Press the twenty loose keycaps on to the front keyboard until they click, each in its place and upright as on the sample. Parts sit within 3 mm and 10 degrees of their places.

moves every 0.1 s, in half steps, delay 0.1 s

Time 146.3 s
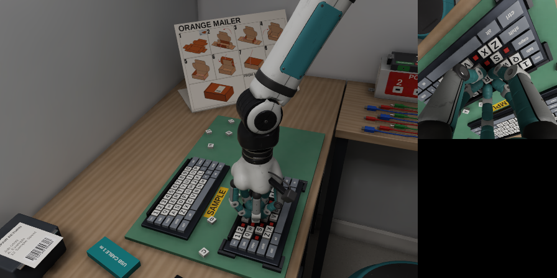C534 R524646392500600500408500539017t500484646i515495646m509513646r491513647l485495646e582499403

hold
hold
hold
Rt500501500m500499500r500499500
Rt500499500i499500500m500499500r500499500
Ri501500500m500501500r500501500l499500500
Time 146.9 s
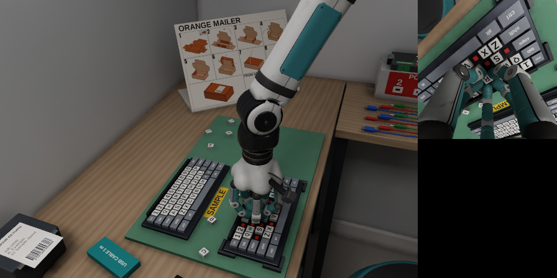C534 R524646392500600500408500539017t500483647i515495646m509513647r490513647l485495646e582499403

Rt500499500m501501500r500501500
Rt500499500i502499500r499501500l498499500
Rt500498500i502499500m501502500r499502500l498499500
Rt500495500i504499500m502503500r497503500l496499500
Ri503499500m502503500l497499500
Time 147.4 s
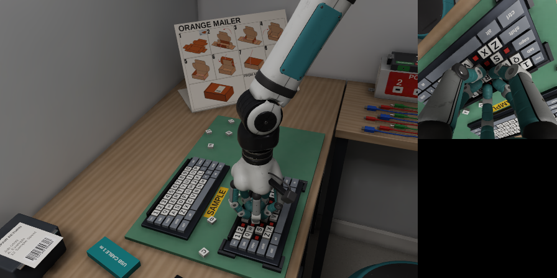C534 R524646392500600500408500539021t500482646i517494646m510515647r490515647l483495646e582499403

hold
Rt500499500
R502496504
R501492506
R501486520500504500500r500501500l499500500
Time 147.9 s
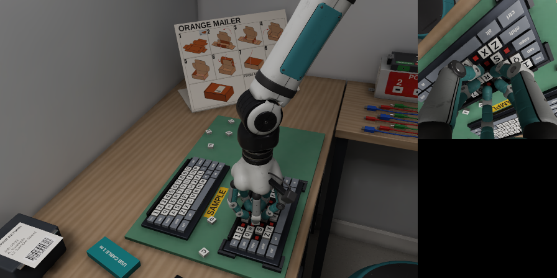C534 R524645392500600500408500539027t500478646i520493646m512517647r487517647l481494646e582499403

R500482543500508500500i501500500
R495484573500512500500m501501500
R491488597500514500500l499499501
R490492616500516500500
R489494623500518500500
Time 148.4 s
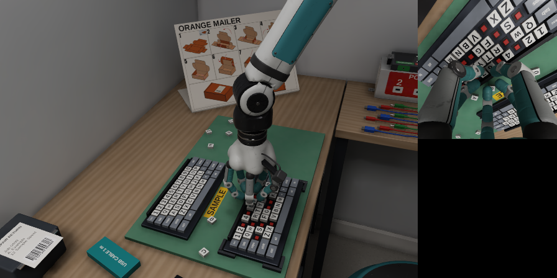C534 R521642413500600500413500549028t500478646i521493646m513518647r487518647l479493647e582497415

R490496624500520500500
R490498624500520500500
R488498625501520502500
R490498624501520502500
R490498624502518499500
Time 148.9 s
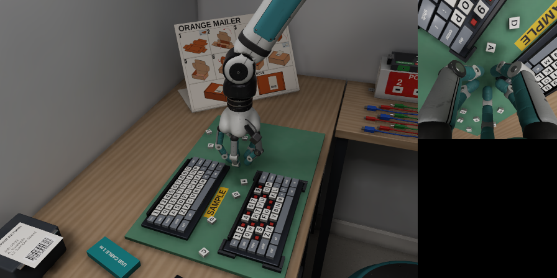C534 R518642444500600500423500563028t500478646i521493646m513518647r487518647l479493647e582500435

R488500625502518499500
R488506621500518500500
R490510613501518502500
R492514594501516502500
R495518570503510501500
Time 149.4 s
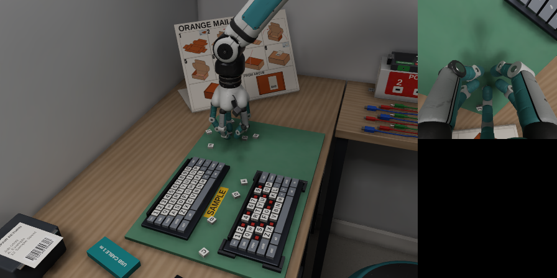C534 R515644476500600500434500576028t500478646i521493646m513518647r487518647l479493647e583511451

R499518541503506501500
R499512516
R500506504
R503502501500500500500
hold
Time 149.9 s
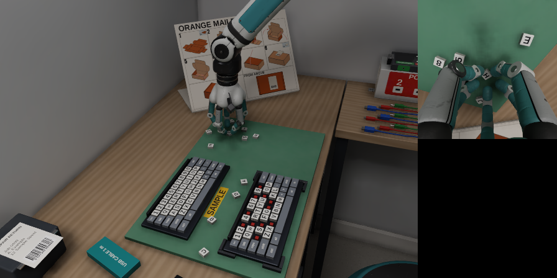C534 R514648483500600500438500578028t500478646i521493646m513518647r487518647l479493647e583516453

hold
R504510500500502500500t500503501i498501501m498497500r502496500l504502500
R504520498500506500500t500505501i496501501m497496500r503495500l505502500
R504516498t500505500i495501500m497496500r503495500l505502500
Rt500502499i498501499m499499499r502498499l502501499
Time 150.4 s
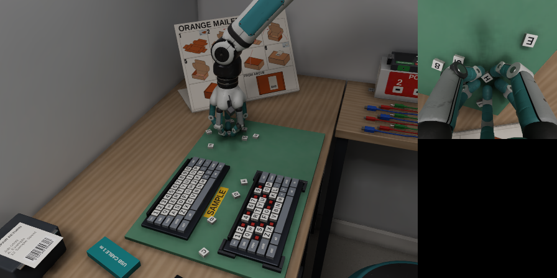C534 R514650483500600500440500580022t500481647i519494647m511515647r489514647l482494647e582518453

Rt500502499i497501499m499498499r502498499l503501499
Ri498501499r502498499
hold
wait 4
R504500498
R505492497
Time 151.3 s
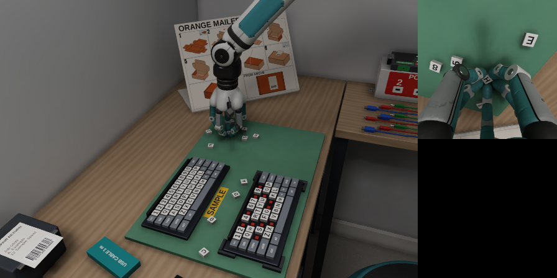C534 R514650483500600501440500580018t500483647i516495646m510514646r490513647l485495646e582518453

R505480497
R504464498498498501500
R504458494500494500500
R509466478500482500500
R513478455500468500500
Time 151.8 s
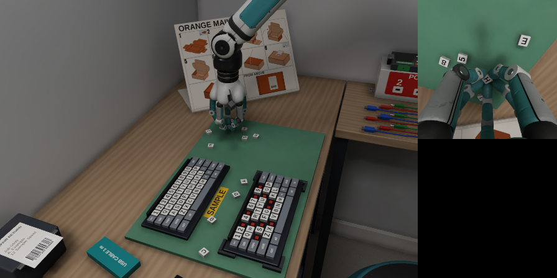C534 R515643479500600500432500574017t500483647i516495646m510514646r491513647l485495646e583511452

R517488433500452500500
R521494415500440500500
R523498405498432501500
R524498402498428501500
R526498401500428500500
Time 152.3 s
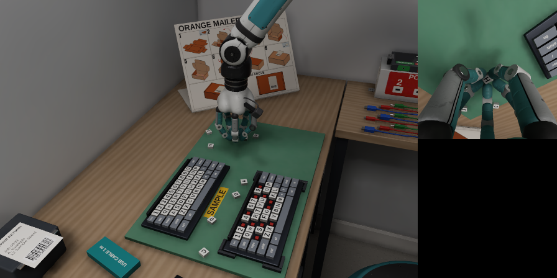C534 R520642455499600500403499523017t500483647i516495646m510514646r491513647l485495646e583501440

R526498401499428498500
R524498402499428498500
R526498401500430500500
R526498401498430501500
R526498401497428499500
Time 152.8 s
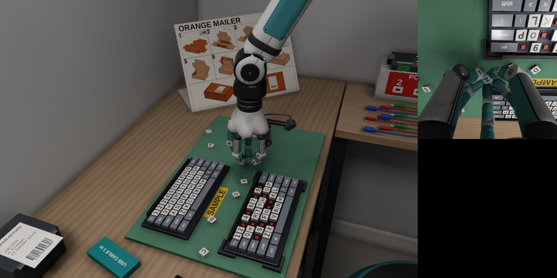C534 R526642428500600500410500457017t500483647i516495646m510514646r491513647l485495646e583495426

R524498402500428500500
R522498403500430500500
R524500407497434499500
R522502417497440499500
R517504437498452501500
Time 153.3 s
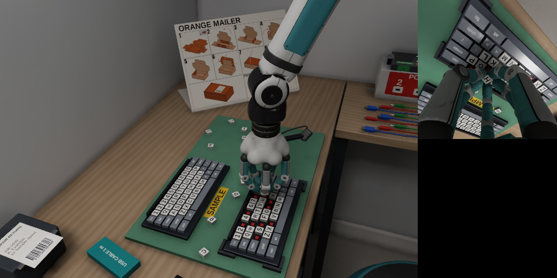C534 R532643404500600500451500413017t500483647i516495646m510514646r491513647l485495646e584492411

R512504458500468500500
R507504478500484500500
R503502492r500498500
hold
Rt500502499r500498499l501500499
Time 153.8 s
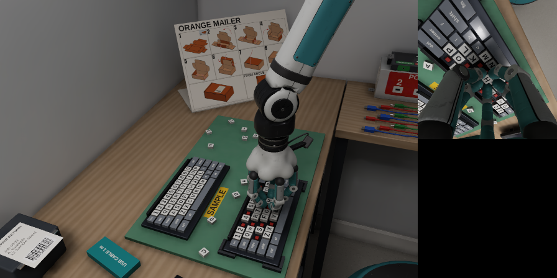C534 R533644399500600500461500408017t500483647i516495646m510514646r490513647l485495646e584493407

hold
Rr501499499
R503498501500498500500
R504504503500494500500t500501500
R504508503500490500500
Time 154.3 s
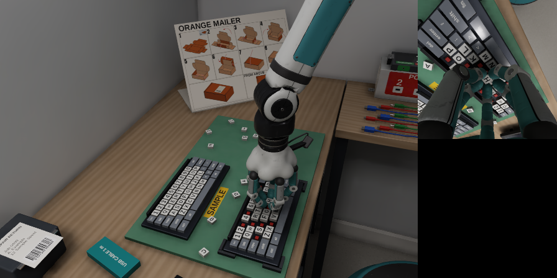C534 R533644399500600500462500407017t500484646i516495646m510514646r490513647l485495646e584493407

R503508501
R500504500l500499500
hold
R503498501
hold
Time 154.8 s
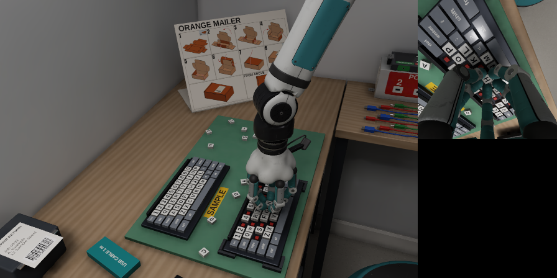C534 R532646399500600500465500406017t500483647i516495646m510514646r491513647l485495646e583495407

Rl501501500
hold
Rt500501500r500499500l500501500
Rt500499500i501500500m500501500r500501500l499499500
Rm501501500r499501500
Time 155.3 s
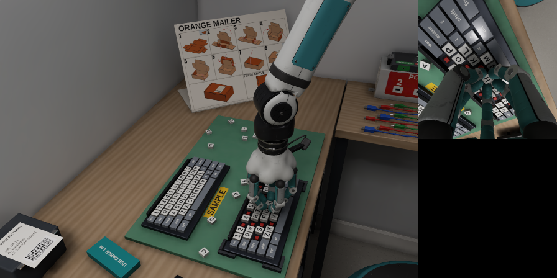C534 R533646399500600500465500406018t500483647i516495646m510514646r490513647l485495646e583495407

Rt500499500i502499500l498499500
Rt500498500m501501500r499501500l498499500
Rt500496500i503499500m502503500r498503500l496499500
Rt500496500i503499500r497504500l496499500
Rl497499500
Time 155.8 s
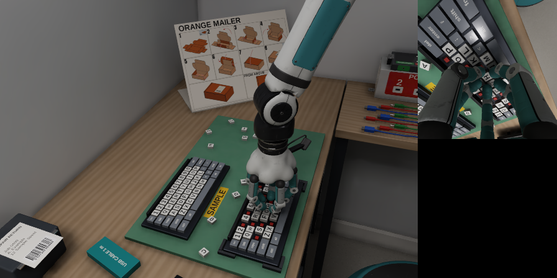C534 R533646399500600500465500406025t500479647i519494646m512516646r489515646l482494646e583495407

hold
R503496501
R500492500l499500501
R495488496498502501500
R480486483498508501500i501500501
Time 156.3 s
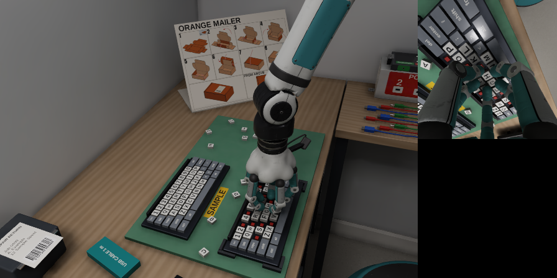C534 R531644399500600500464500407028t500478647i520493646m513517646r487517647l480493647e584494407

R461484468500514500500
R440486452502522499500
R424490440500528500500
R416496433500530500500
R413500432501530502500
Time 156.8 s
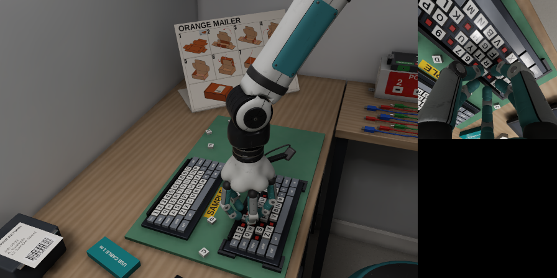C534 R512642384501600500443501418028t500478647i521493647m513517646r487517647l479493647e581503400

R417506435499530503500
R424512440498526501500
R441516456498520501500
R462518470499514503500
R481514485499508503500
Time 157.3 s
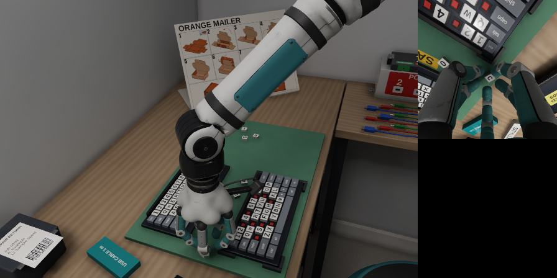C534 R496646372501600500429501430028t500478647i521493647m513517646r487517647l479493647e577525394

R495508494
R500502500
hold
R504498503
hold
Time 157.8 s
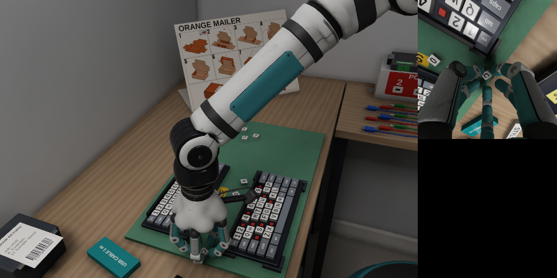C534 R495648371500600500428500430028t500478647i521493647m513517646r487517647l479493647e577528394

R503500501t500503500i497501500m500499501r501499500l502501500
R503510501t500506500i494502500m498497501r503496500l505502500
R505518502t500506500m497496500l505502500
R506514504i495501500m496496500r503496500l505502500
Rt500502499i497501499m498498499r502498499l503501499
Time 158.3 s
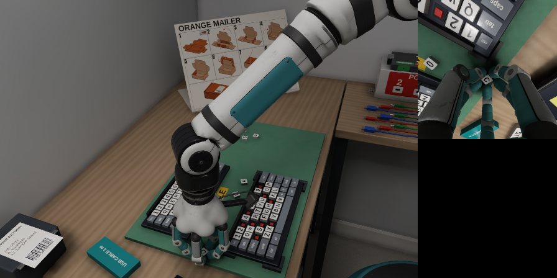C534 R495650371500600500428500430018t500484647i516495647m510514647r490514647l484495647e577530394

Rt500502499i497501499m499498499
Rt500502499
hold
hold
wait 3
R501500502
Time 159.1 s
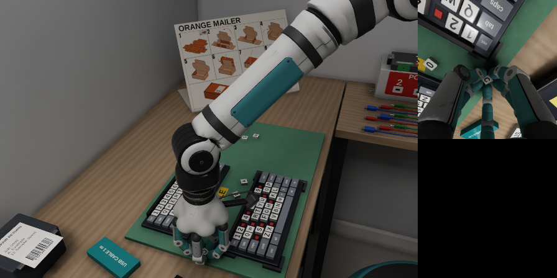C534 R496650371500600500428500430017t500484647i516495647m510513647r490514646l485495647e577530394

R501492502
R503480501
R504464503501502502500
R505458502500506500500
R511464503500516500500
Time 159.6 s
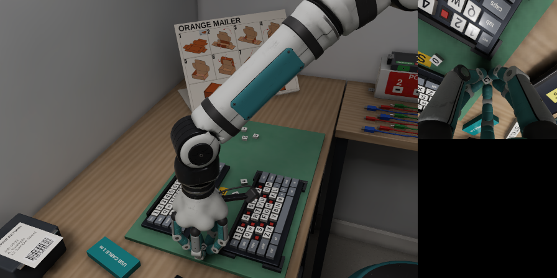C534 R496644371500600500426500433017t500484647i515496647m510513647r490514646l485495647e577524394

R519478506500530500500
R525488510500546500500
R530494514500558500500
R533496517500564500500
R535498516500566500500
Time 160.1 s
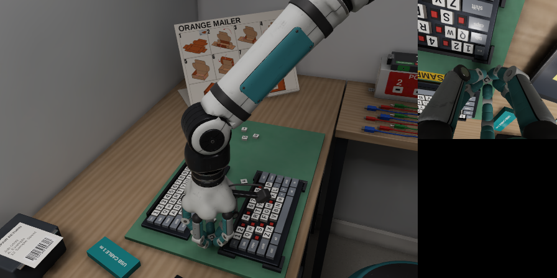C534 R502642374500600500405500470017t500484647i515496647m510513647r490514646l485495647e579515395

R534498514500568500500i499500499m498499499r500498499
R534498514500568500500
R534496514502568499500
R534496514500568500500
R535498516500568500500
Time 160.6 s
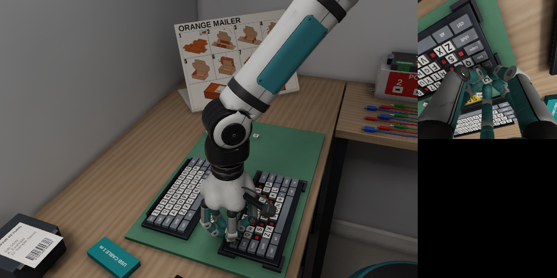C534 R510642377500600500405500532017t500484647i515496646m509514647r490513646l485495647e580507396

R535498516500568500500
R534498514500568500500
R534496514500568500500
R535498516500568500500
R535498516500568500500
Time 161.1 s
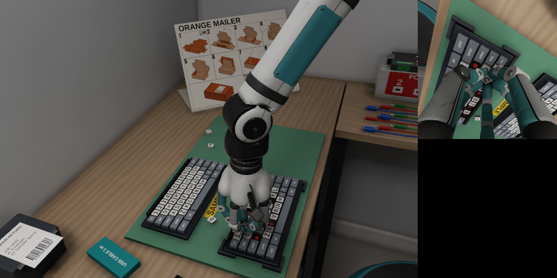C534 R520642382500600500449500586017t500484647i515496646m509514647r490513646l485495647e582500398

R535498516500568500500
R532496515500566500500t500502499m500498499l502501499
R534498514502566499500
R534498514502568499500
R532500515500564500500
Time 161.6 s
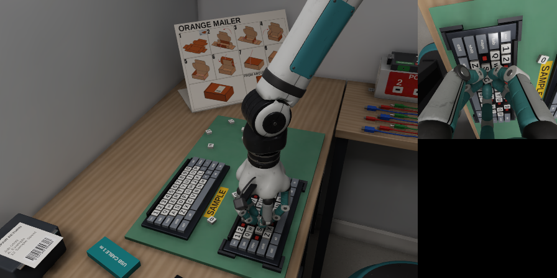C534 R528642385500600501503499600017t500484647i515496646m510513646r490513646l485495647e584495399

R530502514500558500500
R523504510500544500500
R516504505500530500500
R510504502500516500500
R505502502
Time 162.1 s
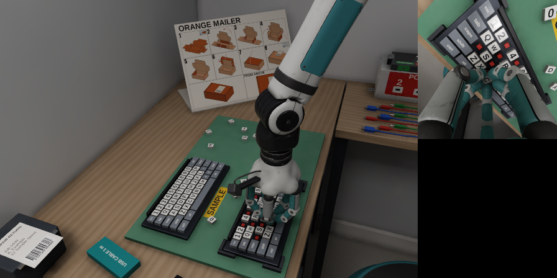C534 R532643387500600500538500592017t500484647i515496646m510513646r490513646l485495647e585494400

hold
R503498501500500500500r501500500
hold
hold
R502504499500496500500
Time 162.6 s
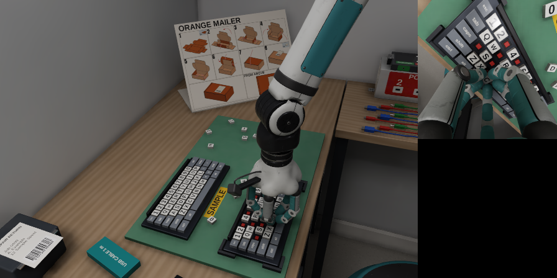C534 R533644387500600500539500592017t500484647i515496646m510513646r491514646l485496647e585494400

R502508499500492500500
R503508501
R503504501
hold
hold
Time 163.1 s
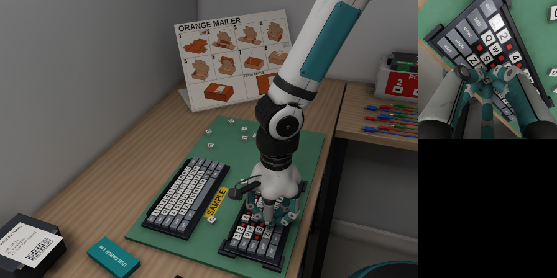C534 R533646387501600500536500593017t500485647i515496646m510513646r491514646l485496647e584496400

Rr500499500
Rt500501500m500499500l501500500
Rt500499500i501500500m500501500r500501500l499500500
hold
Rt500499500i501499500m501501500r499501500l499500500
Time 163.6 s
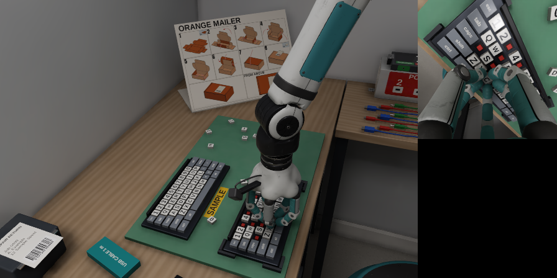C534 R533646387501600500536500593018t500483647i515496646m510514646r491514646l484495647e584496400

Rt500499500i502499500m501501500r499501500l498499500
Rt500497500i504499500m503503500r498503500l497499500
Rt500495500i505498500m504505500r497504500l496498500
Rm503504500r498502500
hold
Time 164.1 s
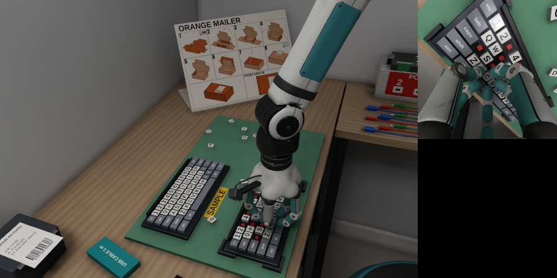C534 R533646387501600500536500593028t500479647i520494646m513518646r488517646l480494647e584496400

R501496502r499500500
R502492504
R503488510
R503484532m499499500
R502482557500502500500
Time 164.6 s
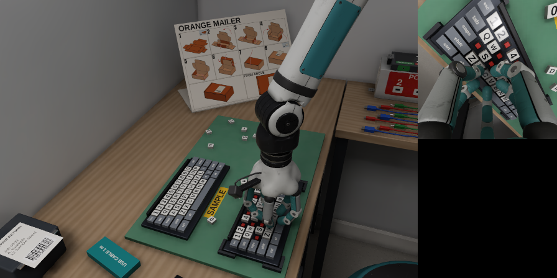C534 R533644390501600500536500593029t500478647i521493646m514519646r487517646l480493647e585494402

R504486586500504500500
R506490607500504500500
R503494620501504502500
R505496623501504502500
R505498623500504500500
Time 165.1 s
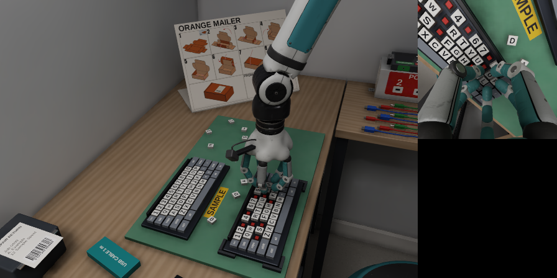C534 R533642422500600500539500592028t500478647i521493646m513518646r487517646l480493647e584491419

R505498623
R506498625500504500500
R506498625
R505500623502504499500
R504502622
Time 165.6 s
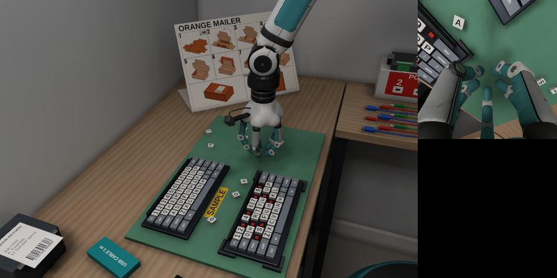C534 R534642452500600499542500591028t500478647i521493646m513518646r487517646l480493647e586493439

R504506617501504502500
R504514608501504502500
R504518583
R503518555
R503514528
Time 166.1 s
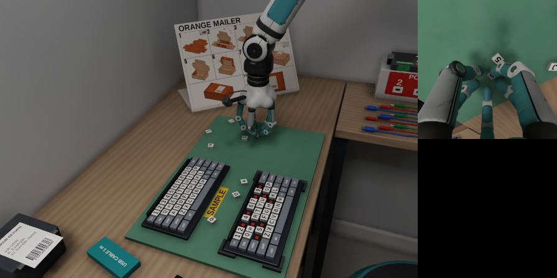C534 R534646478500600500544500590028t500478647i521493646m513518646r487517646l480493647e588500453

R502510508
R503504501
hold
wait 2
R502500499
R504502498
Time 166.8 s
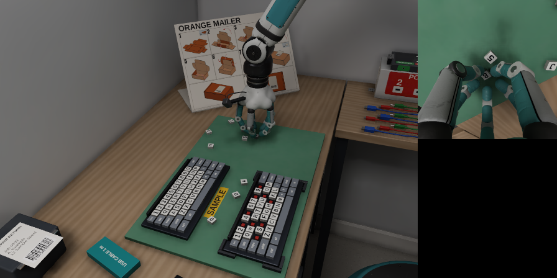C534 R534648478500600500544500590028t500478647i521493646m513518646r487517646l480493647e587502453

R504512500
R503518501
R501514502
hold
Rt500499500
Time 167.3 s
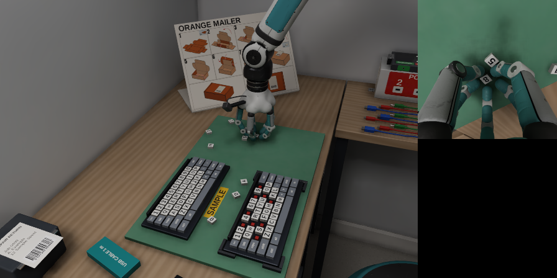C534 R534650478500600500544500590028t500479647i521493646m513518646r487517646l480494647e587504454

hold
Rt500502500i499500500r501499500l502500500
Rt500504500i496501500m498497500r503497500l505501500
Rt500505500
Rt500505500i496501500m498497500r503496500l505501500
Rt500503500i496501500m497496500
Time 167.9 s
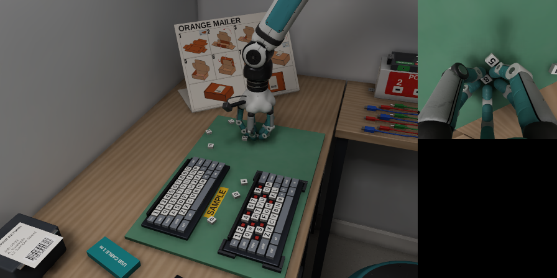C534 R534650478500600500544500590019t500484647i517494646m511515646r490514647l481494647e587504454

Rt500501499i499501499m499499499r501499499l503501498
Rt500501499i499501499m499499499r501499499l504501498
R503502501
Rr500499500
Rm501500500
hold
